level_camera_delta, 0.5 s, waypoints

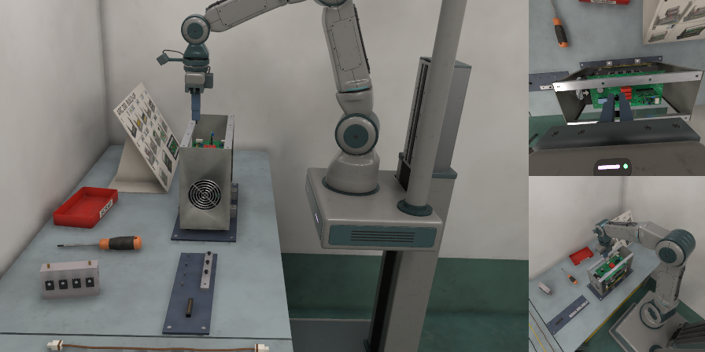R -166 345 1260, 0 100 1, -4 -1 100, 8. Base. Camera 639, 2 38 93, 100 -6 0

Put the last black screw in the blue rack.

R528504302500500500498 B500500500
